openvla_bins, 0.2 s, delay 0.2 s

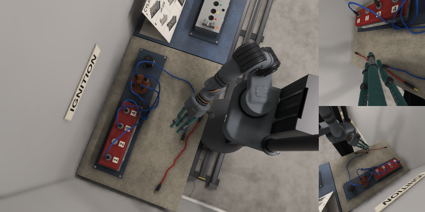R 84 101 1246, -51 63 58, -49 -77 41, 31. Base. Camera 2286, -2 -18 -98

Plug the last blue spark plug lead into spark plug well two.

139 136 143 104 162 139 62 128 128 128
